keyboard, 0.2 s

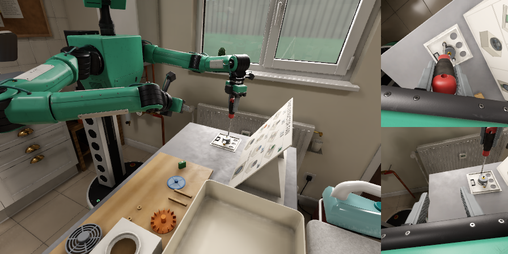R -37 291 719, 39 46 80, 90 0 -44, 56. L 214 342 852, 0 100 1, 35 1 -94, 33. Base. Camera 525, 1 47 88, 100 -3 0

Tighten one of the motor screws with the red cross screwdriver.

L> f2 e12 x33
